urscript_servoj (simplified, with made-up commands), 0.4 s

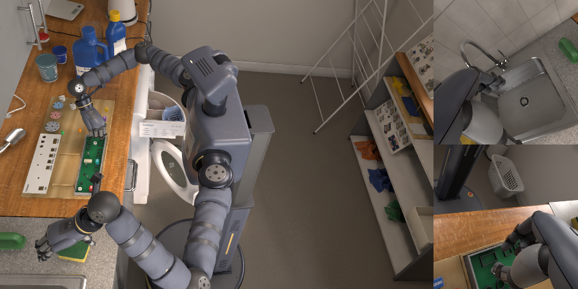R joints 65 59 -79 91 114 -84 -99, 443 -276 75, 2 0 -100, -58 81 -1, 9, tips 15 29 124, 15 64 125, 6 43 74, -10 40 66, -21 39 59. L joints 81 72 -42 108 79 -98 29, 489 388 402, 0 0 -100, -100 0 0, 96, tips 15 12 123, 21 -106 124, 4 -106 125, -13 -107 122, -28 -104 102. Torso joints 824. Base. Camera 323 920 1431, -21 -62 -76, -98 17 13
right: servoj([1.1431, 1.0262, -1.3734, 1.5890, 1.9852, -1.4607, -1.7298])
right: rq_move(231)
right: set_thumb([0.015, 0.029, 0.124])
right: set_index([0.015, 0.064, 0.125])
right: set_middle([0.006, 0.043, 0.074])
right: set_ring([-0.010, 0.040, 0.066])
right: set_little([-0.021, 0.039, 0.059])
left: servoj([1.4222, 1.2586, -0.7276, 1.8770, 1.3805, -1.7061, 0.5087])
left: rq_move(0)
left: set_thumb([0.015, 0.012, 0.123])
left: set_index([0.021, -0.106, 0.124])
left: set_middle([0.004, -0.106, 0.125])
left: set_ring([-0.013, -0.107, 0.122])
left: set_little([-0.028, -0.104, 0.102])
set_torso([0.824])
set_base([0.000, 0.000, 0.0000])

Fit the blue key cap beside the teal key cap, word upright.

right: servoj([1.1917, 0.9691, -1.4201, 1.4688, 1.8736, -1.7876, -2.2264])
right: rq_move(228)
right: set_index([0.015, 0.065, 0.126])
right: set_ring([-0.010, 0.040, 0.065])
set_base([0.000, 0.000, -0.0001])
